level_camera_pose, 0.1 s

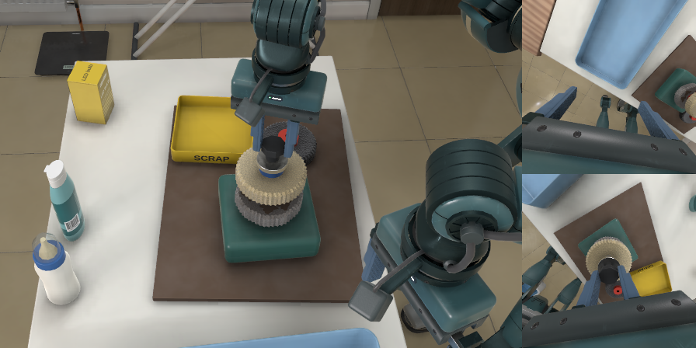R 45 602 561, 0 100 1, -98 0 21, 32. L 169 551 278, 0 100 0, -42 0 91, 110. Base. Camera 804, 3 76 64, 100 -5 0
R511651390500600501402500521032 L542638319500600500458500591110 B500500500

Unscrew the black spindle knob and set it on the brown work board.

R511651390500600500403500475029
